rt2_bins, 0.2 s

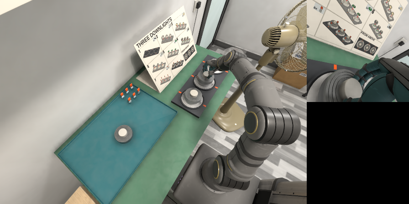R 339 -395 84, 0 2 -100, 76 -65 -1, 31, tips 13 17 104, 20 61 105, 6 60 105. Base. Camera 234 185 688, 34 -38 -86, -80 -60 -5

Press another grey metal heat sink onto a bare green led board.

0 127 128 126 128 128 128 203 128 128 128 128 128 128 128 128 128 128 128 128
